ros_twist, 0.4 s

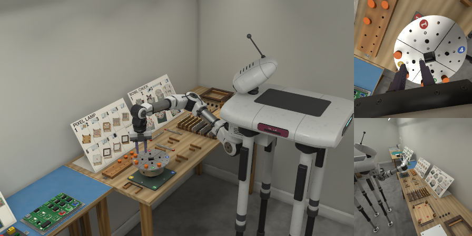R 650 264 1024, -1 1 -100, -74 -68 0, 30. Base. Camera -488 1559 2063, 51 -73 -45, -82 -57 -2

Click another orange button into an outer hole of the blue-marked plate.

twist: {linear: {x: 0.237, y: -0.016, z: -0.001}, angular: {x: -0.02, y: 0.01, z: 0.00}}
gripper: {position: 0.030}
cmd_vel: {linear: {x: 0.000, y: 0.000}, angular: {z: 0.000}}
